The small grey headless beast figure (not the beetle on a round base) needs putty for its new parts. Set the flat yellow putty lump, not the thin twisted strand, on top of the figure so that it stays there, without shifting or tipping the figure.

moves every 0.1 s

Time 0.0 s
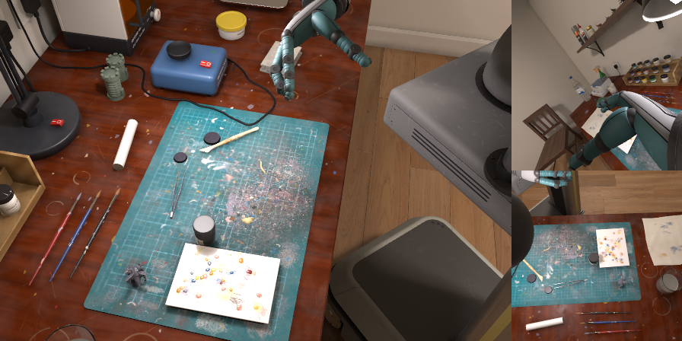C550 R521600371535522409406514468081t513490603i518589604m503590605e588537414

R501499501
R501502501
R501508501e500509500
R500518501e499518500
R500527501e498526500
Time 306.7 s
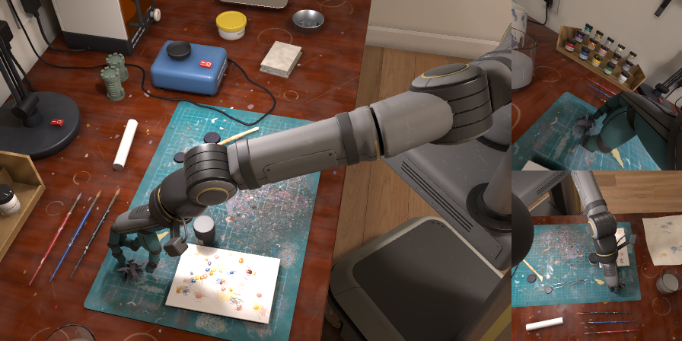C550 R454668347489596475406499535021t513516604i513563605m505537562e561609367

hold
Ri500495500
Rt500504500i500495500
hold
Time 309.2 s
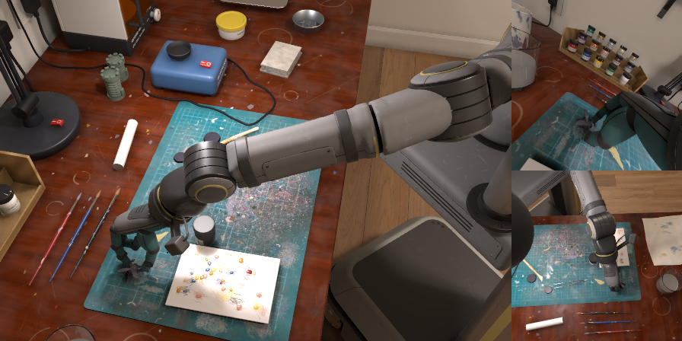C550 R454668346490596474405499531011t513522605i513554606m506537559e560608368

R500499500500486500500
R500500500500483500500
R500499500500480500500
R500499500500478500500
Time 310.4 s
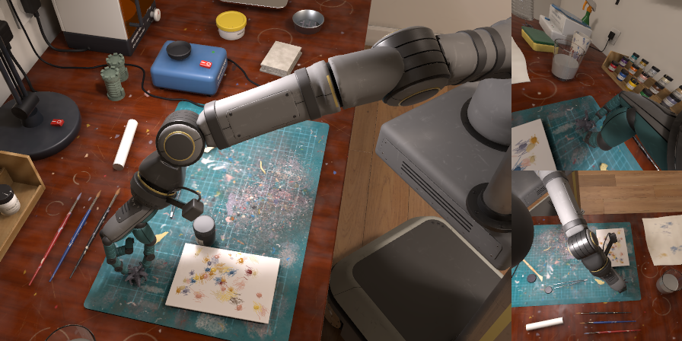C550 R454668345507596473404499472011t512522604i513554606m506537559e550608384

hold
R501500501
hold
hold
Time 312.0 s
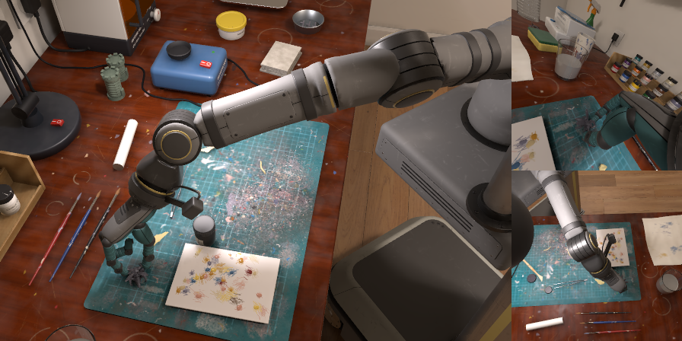C550 R454668345508596474406499467011t513522605i513554606m506537559e549610385

Rt500498500i500501500
Rt500497500i500502500
Rt500497500i500503500
Rt500496500i500506500m500500501
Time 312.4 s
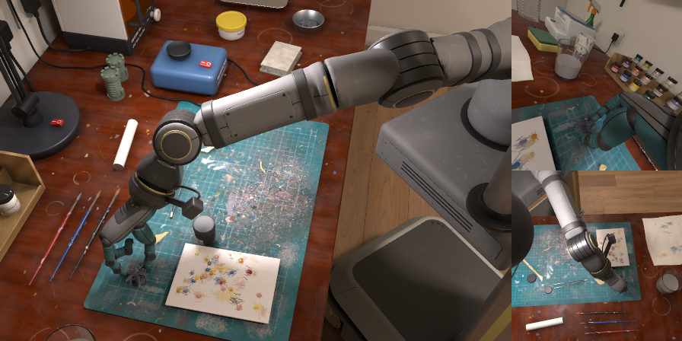C550 R454668345508596474406499467015t512519605i513557605m506537559e549610385

Rm500500502
hold
Rm500500502
hold
hold
Rm500500501
Ri499501500
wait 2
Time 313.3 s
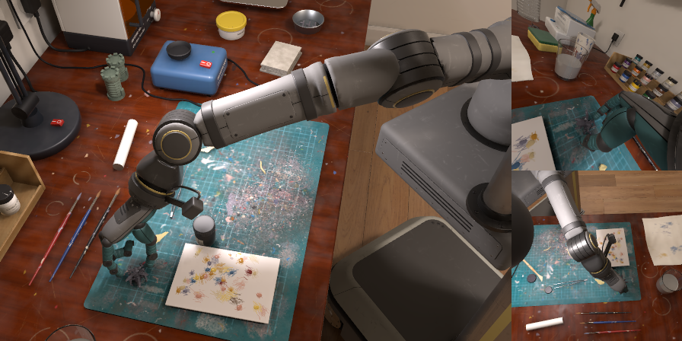C550 R454668345508596474406499467020t512517605i512562605m506537562e549610385

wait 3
Re499499504
Re498497508
Re497496512
R500498502
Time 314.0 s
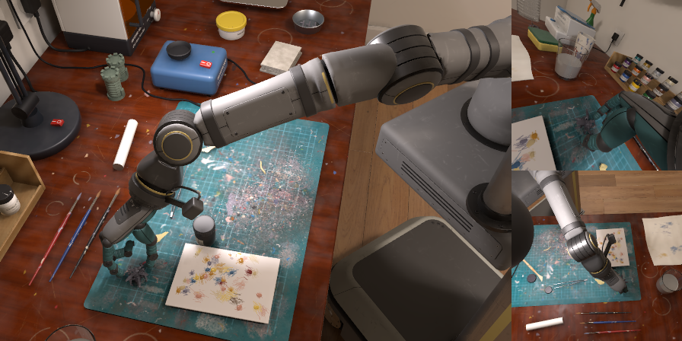C550 R454669345508596474406499467020t512517605i512562605m506537562e549609387

Re496498514
hold
R500498501t500501500i500499500e497500515
R500495501t501503500i501497500e498499512
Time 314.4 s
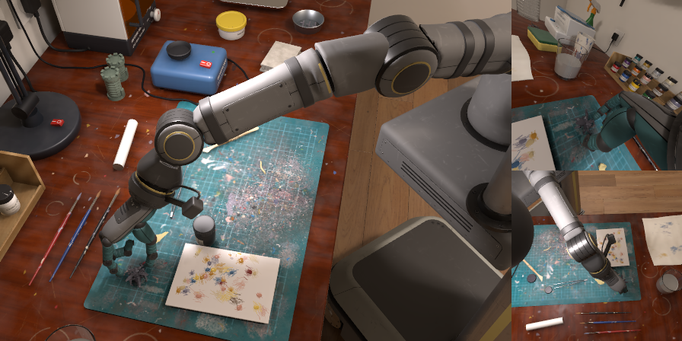C550 R454669345509596474406499467020t512517605i512562605m506537562e548608391

R500490503t501504500i501496500m500500499e498496511
R499485504t500502500i500498500m499500500
R500482505t500503499i500497499m500500499
R500483505500498501500t499500500i500499500m500500501
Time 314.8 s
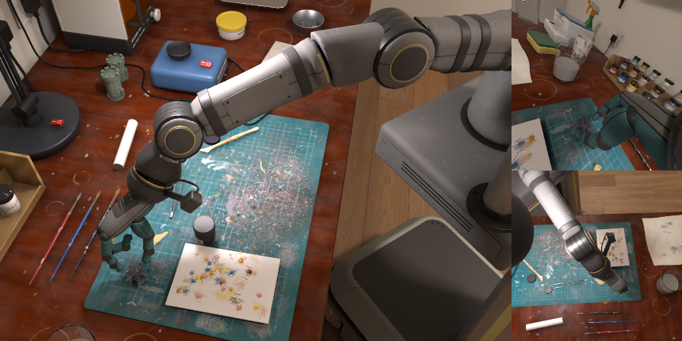C550 R454666345508596474406499467016t513520605i513559605m505537562e547607393

R500487504502495501500
R501491503505489502500t500499500
R501493503507483504500
R502495504509479505500
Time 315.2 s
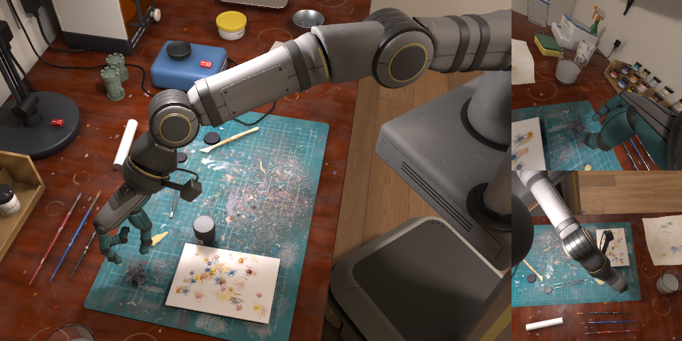C550 R454662346509597479409499458015t513520604i513558605m505537563e547608394

R504495506509478506500e496531496
R506497506509477506500e498528497
R506497506508479506500
R505497506507481507500e498501501
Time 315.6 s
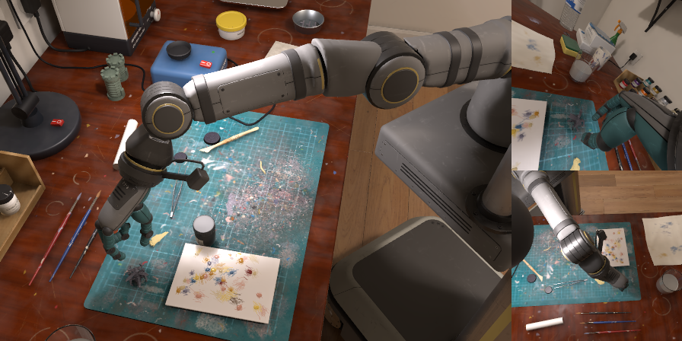C550 R455661348506599490422498438015t513520604i513558605m505537563e546617393

R505498506506481507500e499493504
R506499507506479508500e499484506
R506499508507478509500e499482507
R506500509507477510500
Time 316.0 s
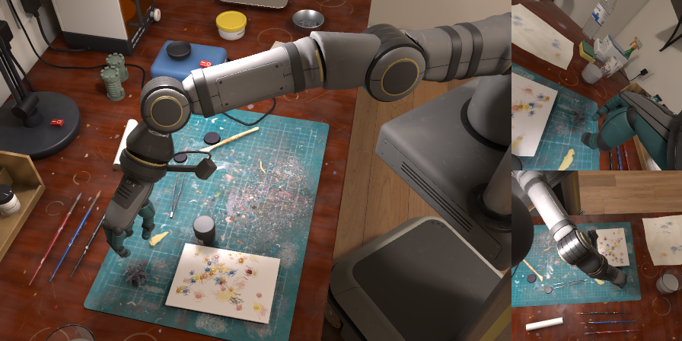C550 R456661350499600498438498422015t513520604i513558605m505537563e546613394

R507500509506477510500
R507500509505477510500
R507501509504477510500
R507501509504477511500
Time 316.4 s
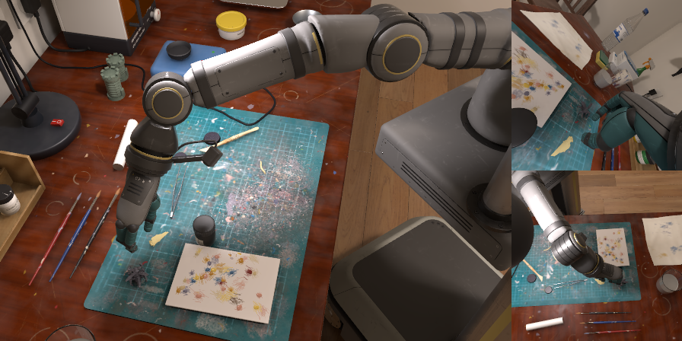C550 R457661353488599502459497409015t513520604i513558605m505537563e546607398

R507502510503477512500
R507502509503476512500
R507503510502476512500
R506504509501477512500
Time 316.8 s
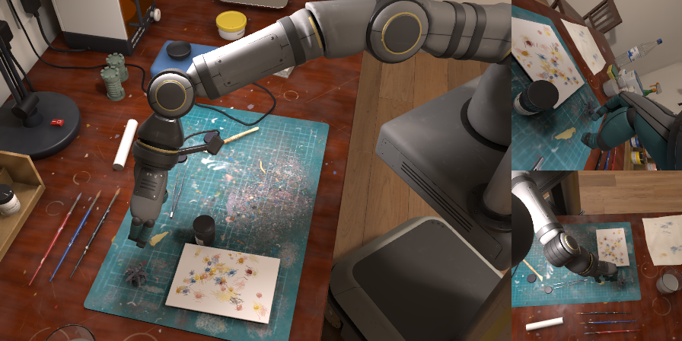C550 R459662356474597501484497401015t513520604i513558605m505537563e546604402

R506504509500477512500
R506504509499477512500
R505505509499477512500
R505506508499478511500
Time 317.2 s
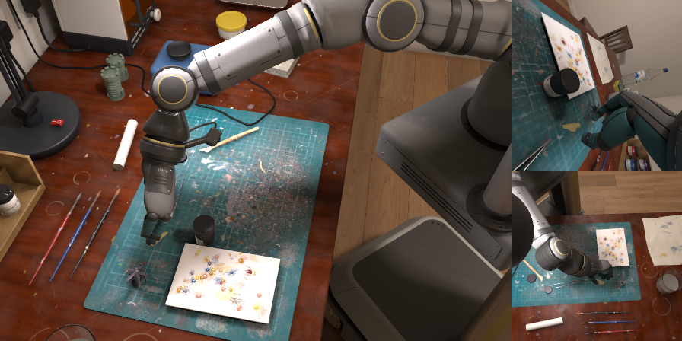C550 R460663358463592493510496401015t513520604i513558605m505537563e546604407

R504506507498481509500
R503504505498486507500
R502502504
hold
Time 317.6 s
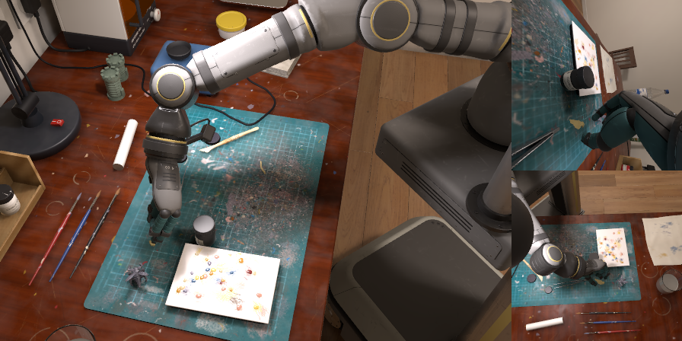C550 R460665359457589484527496404015t513520604i513558605m505537563e545606410

hold
hold
R501500500
R502501498500502500500i500499500
R504502495500505500500t500502500i500497499m500500499
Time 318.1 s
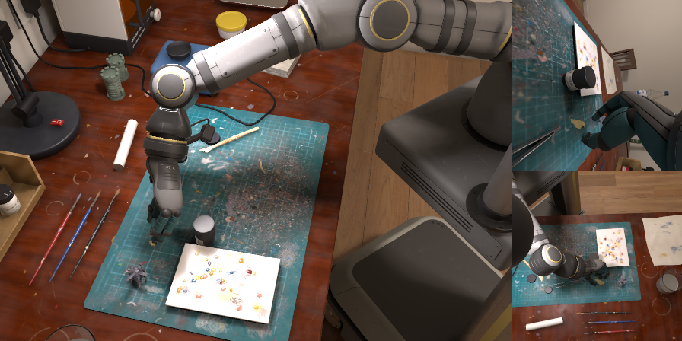C550 R461665359456588484528496404015t513520604i513558605m505537563e545606410

R503503494500506501500i499498500
R502504495500506501500t500501500i500498500
R501505496500505502500t500501500i500498500m500500499
R500506497499504503500t500499500i500499500m500500501
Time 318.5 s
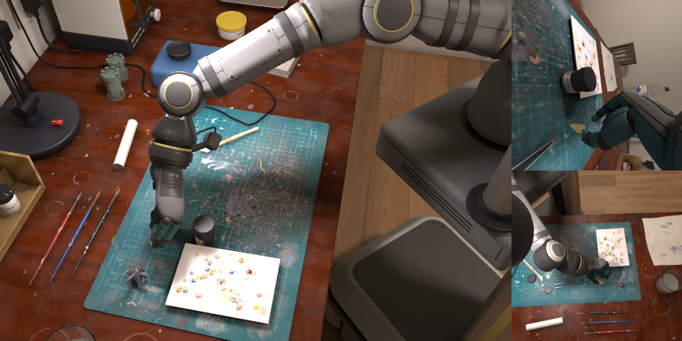C550 R461667357455588487522497403012t513521604i513556605m505536562e546603411

R500506498t500502500i500498500m500500499
R500505499t500501500i499500500m500500501
R500504500t500502500i500498500
R500503500t500502500i500498500m500500499
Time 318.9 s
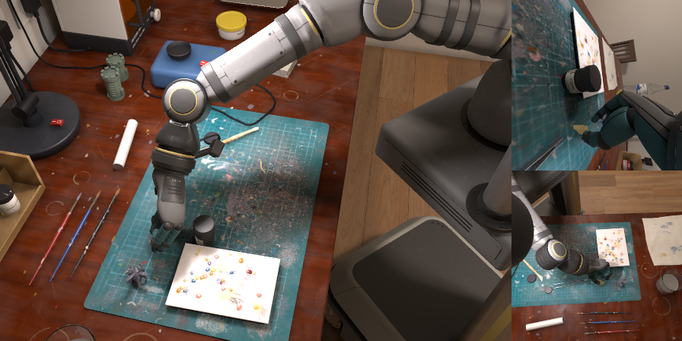C550 R461669357452587487520496402011t513523604i513555605m506536562e546603412

R500502500t500501500i500501500m500500501
R501502500i500501500
Rm500500501
R501500501
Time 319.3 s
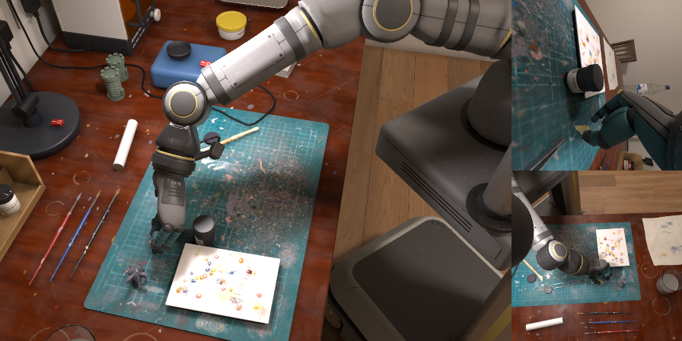C550 R461670356452587487520496402010t513524604i513555605m506536563e546604412

hold
hold
R500499501501497501500
R499499502501494501500
R498499502501491501500
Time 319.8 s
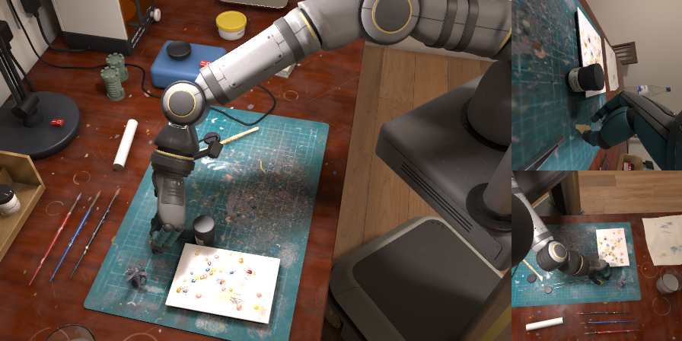C550 R461670357452587486524497403010t513524604i513555605m506536563e546604411

R498499502501490501500
R499500502500490500500
R499500502500492500500
R500500502500495500500
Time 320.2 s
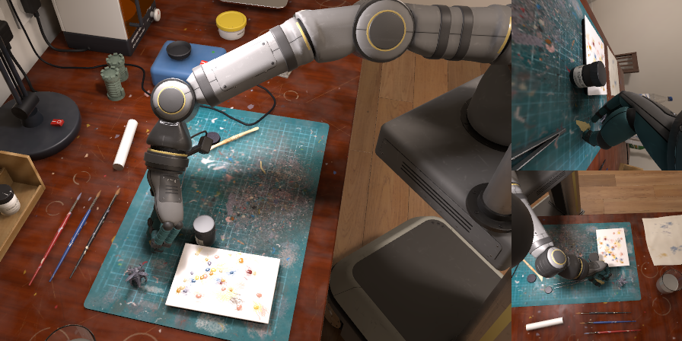C550 R460670357454587481533498406010t513524604i513555605m506536563e545610409

hold
R501500501
R501501501
hold
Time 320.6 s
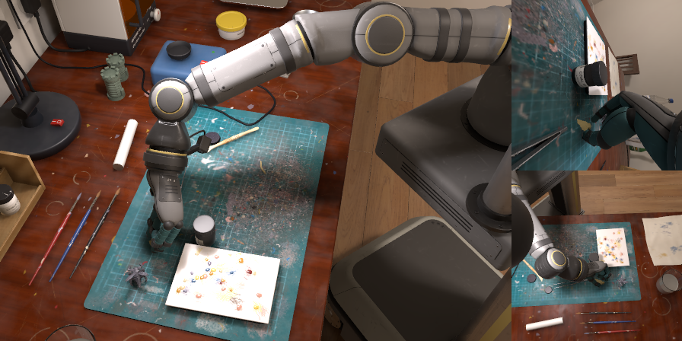C550 R460670357454587481534498406010t513524604i513555605m506536563e544612408

hold
hold
R500500499501500500500t500504500i500495500
R499500498502501501500
Ri500495500
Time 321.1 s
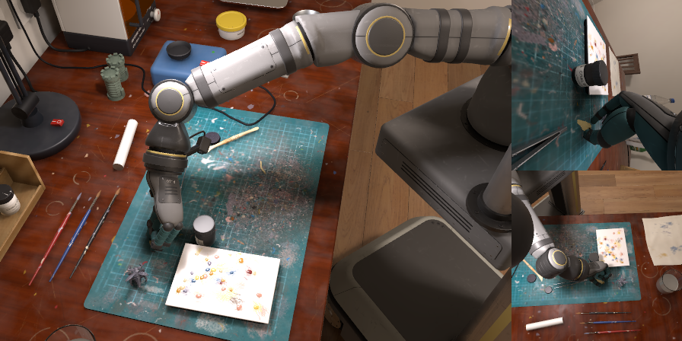C550 R460670357453587482534499406005t512526604i513551605m506536563e544612408

R500499499t500504500i500496500
Rt500504500
Rt500499500
Rt500501500i500496499m500500499
Rm500500498
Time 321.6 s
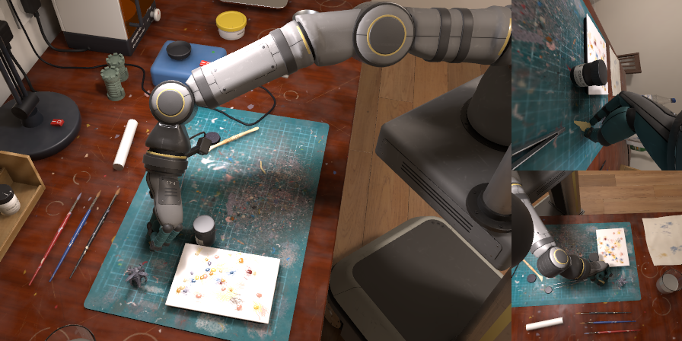C550 R460670356453587483534500406001t513529604i513548606m506536562e544611407

hold
hold
Rt500501500i500498500m500500499
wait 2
Rt500502499i500498499
hold
Rt500501500
hold
Rt500502500i500498500
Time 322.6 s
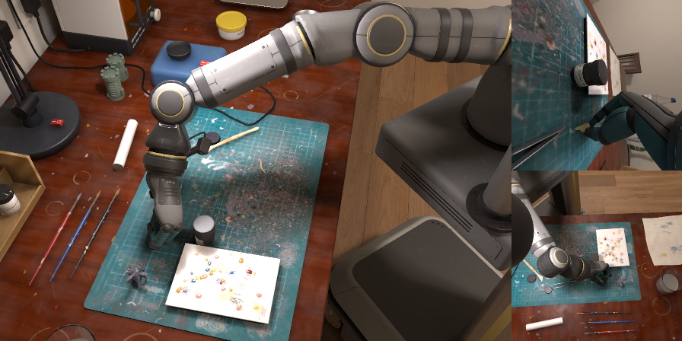C550 R460670356453587483534500406000t513530604i514545605m506536560e544611407

R501498501
R501497501t500501500
Rt500501500
R501496500
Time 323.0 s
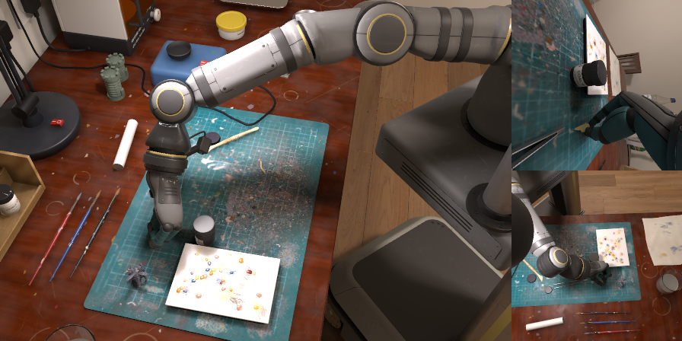C550 R460670357453587483534500406000t513530605i514545606m506536560e544611408

R501496500m500500501
hold
hold
hold
R500499501
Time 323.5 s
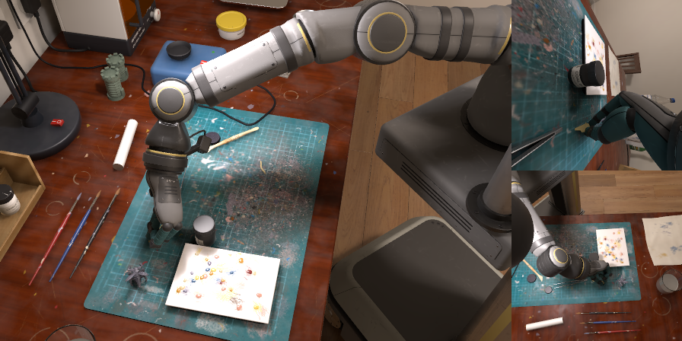C550 R460669356453587483534500406000t513530605i514545606m506536561e545610408

hold
hold
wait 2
R501498501500501500500
R501497500500506498500
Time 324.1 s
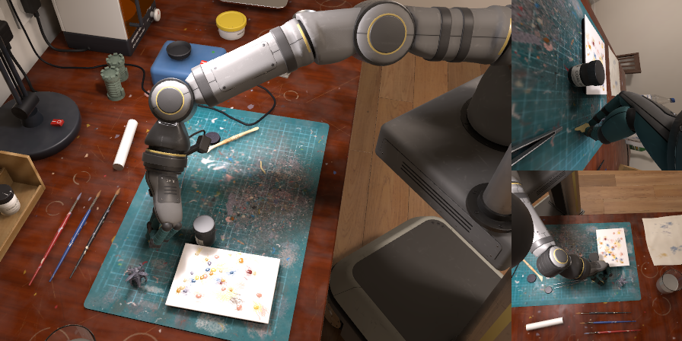C550 R460669356453587483534500406000t513530605i514545606m506536561e545610407

R500495500501511497500
R500495499501517496500
R500494499500521495500
R500494498500523494500
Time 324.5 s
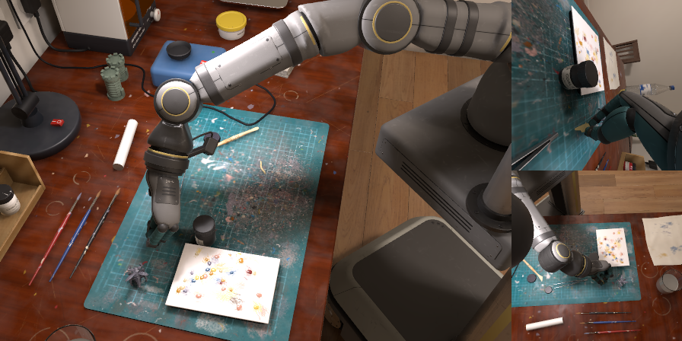C550 R459668356454589491519500402000t513530605i514545606m506536561e546605408

R499493498499524493500
R499494497499524493500
R498494497499525494500
R498494497498525494500
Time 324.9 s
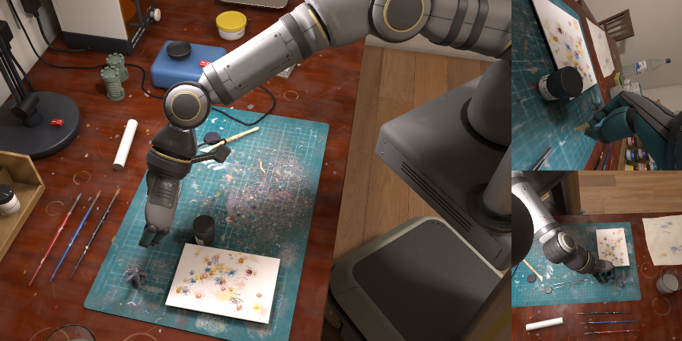C550 R459666356460592502492498400000t513530605i514545606m506536561e547599406

R498494497498525494500
R499494498497525494500
R498494497497525494500
R498494497496524494500
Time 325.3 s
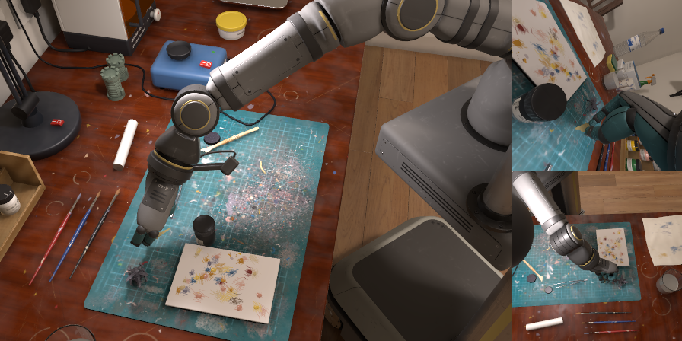C550 R459665355468594509465497406000t513530605i514545605m506536561e550594402

R498495497496524495500
R498495497496524495500
R498495497496525496500
R498495496495525496500
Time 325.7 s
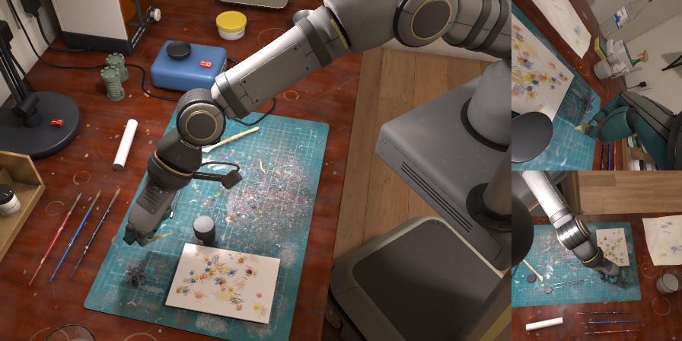C550 R458664354477597512442496419000t513530605i514545605m506536561e552592396

R497495496495525496500
R497495497494525496500
R497496497494525497500
R498496496494525497500
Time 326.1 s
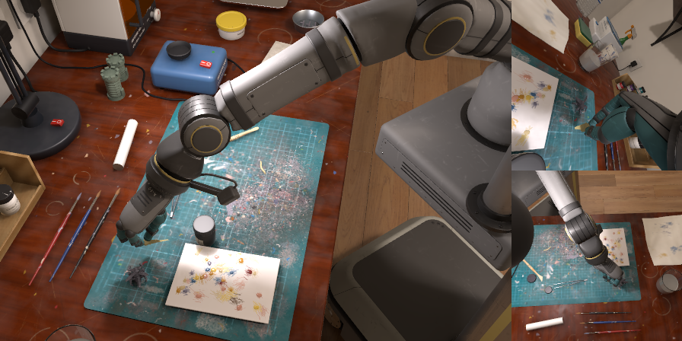C550 R457663353485598512422495438000t513530605i514544605m506536561e554592388

R498496496494525498500
R498496496494525498500
R498497496494525499500
R498497496494525499500
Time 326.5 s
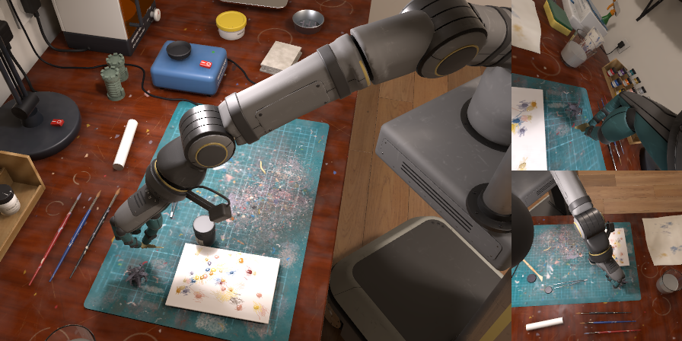C550 R457662351490599509408494461000t513531605i514544605m506536561e557594381

R497497496493525499500
R497498495493525500500
R498498495493525500500
R498499495493525501500
